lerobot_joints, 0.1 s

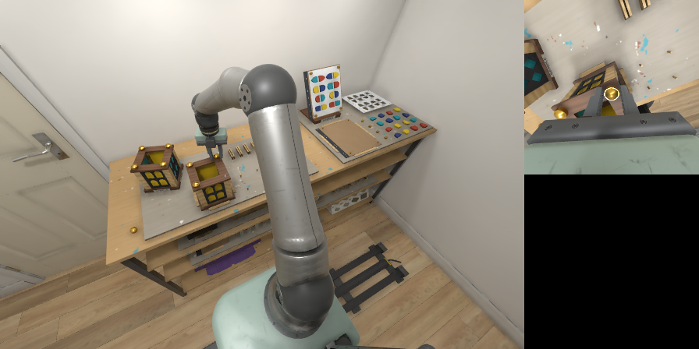R joints 11 36 21 89 -14 57 35, 606 30 169, 0 0 -100, -37 -93 0, 30. Torso joints 579. Base. Camera 2 116 727, 58 -29 -76, -44 -90 0
{"j1.pos": 11.4, "j2.pos": 36.1, "j3.pos": 20.7, "j4.pos": 89.2, "j5.pos": -14.2, "j6.pos": 57.3, "j7.pos": 35.1, "grip.pos": 27, "t1.pos": 579.4, "forward.pos": 0.0, "left.pos": 0.0, "turn_left.pos": 0.0}

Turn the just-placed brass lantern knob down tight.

{"j1.pos": 15.3, "j2.pos": 37.1, "j3.pos": 26.6, "j4.pos": 89.2, "j5.pos": -18.4, "j6.pos": 58.2, "j7.pos": 10.7, "grip.pos": 27, "t1.pos": 579.4, "forward.pos": 0.0, "left.pos": 0.0, "turn_left.pos": 0.0}
